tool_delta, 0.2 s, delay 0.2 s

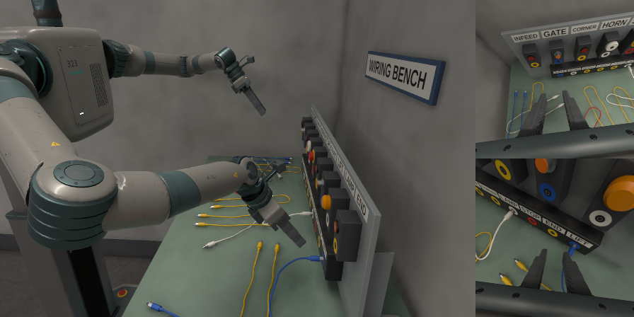R 138 490 627, 56 81 17, 29 0 -96, 34. L 94 285 1198, 57 82 -7, -11 -1 -99, 34. Base. Camera 607, -1 38 92, 100 3 0

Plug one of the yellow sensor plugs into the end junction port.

R491465496524500469500 L500500500500500500500 B500500500
